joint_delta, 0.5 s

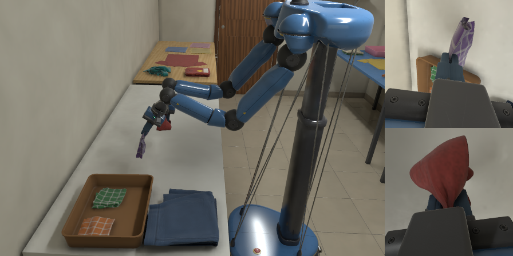R joints -16 33 71 -2 -97 -74, 637 -69 167, 13 0 -99, 99 -1 13, 18. L joints -8 28 84 -4 -81 -82, 704 143 220, 52 0 -85, -85 0 -52, 3. Torso joints 762. Base. Camera 403 1512 950, 5 -89 -45, -100 -6 2

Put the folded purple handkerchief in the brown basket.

R501499501501500497491 L499500500499499501497 B503514500
